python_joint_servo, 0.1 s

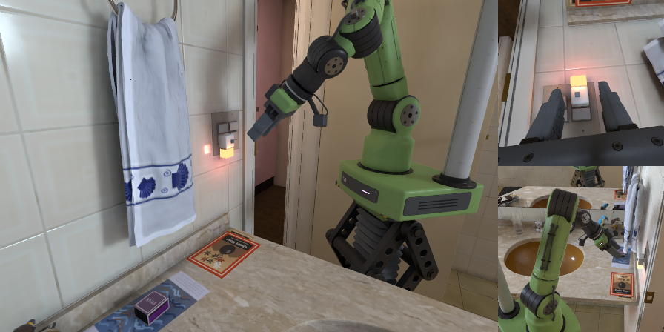R joints -6 23 39 122 61 17 48, 421 34 1177, 50 -45 -74, 63 78 -5, 46. Torso joints 341. Camera 575 653 1276, -20 -94 -28, -98 20 1
arm.servo_j([-0.104, 0.408, 0.686, 2.131, 1.070, 0.300, 0.845])
arm.gripper.move(0.046)
torso.move(0.341)

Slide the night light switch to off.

arm.servo_j([-0.151, 0.550, 0.618, 2.113, 1.171, 0.155, 0.972])
